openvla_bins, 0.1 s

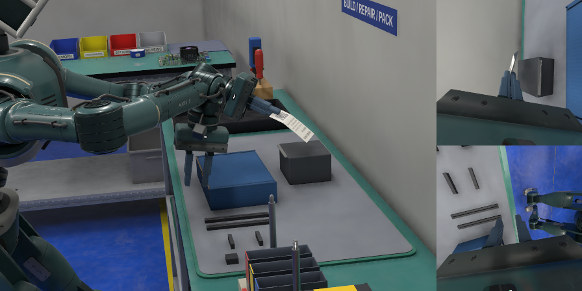R -48 76 1588, -12 95 28, -98 -7 -19, 27. L 142 -83 1832, 88 44 -20, -32 85 42, 0. Base. Camera 684, -6 -95 -31

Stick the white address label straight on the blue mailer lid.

128 128 128 128 128 128 63 125 129 127 129 141 132 1 128 128 128
